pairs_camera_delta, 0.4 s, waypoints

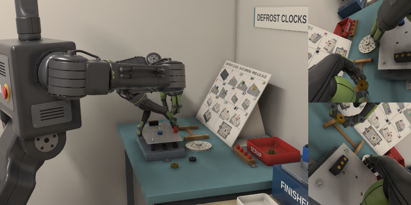R 14 111 1447, 10 99 12, 96 -13 26, 96, tips 15 -22 118, 21 115 118, 4 111 123, -12 111 119, -26 110 98. L 67 38 1582, 4 97 24, -70 -15 69, 16, tips 15 -30 124, 24 -62 126, 6 -61 125, -10 -42 56, -22 -41 51. Base. Camera 514, -3 -97 -24

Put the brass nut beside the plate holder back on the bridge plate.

R: position x=+0 y=+0 z=+0 rotation rx=+0.0 ry=+0.1 rz=+0.1 thumb thumb_x=-2 thumb_y=+12 thumb_z=+3 index index_x=+1 index_y=-7 index_z=+3 middle middle_x=+1 middle_y=-9 middle_z=+1 ring ring_x=+1 ring_y=-7 ring_z=+2 little little_x=-4 little_y=+2 little_z=-2 | L: position x=-47 y=-1 z=-39 rotation rx=+0.3 ry=+15.2 rz=+4.1 grip=-15 thumb thumb_x=+2 thumb_y=-19 thumb_z=-6 index index_x=-2 index_y=+10 index_z=-3 middle middle_x=+0 middle_y=+7 middle_z=-3 ring ring_x=-1 ring_y=-1 ring_z=-1 little little_x=+0 little_y=+0 little_z=+0 | base forward=+0 left=+0 turn_left=+0.0
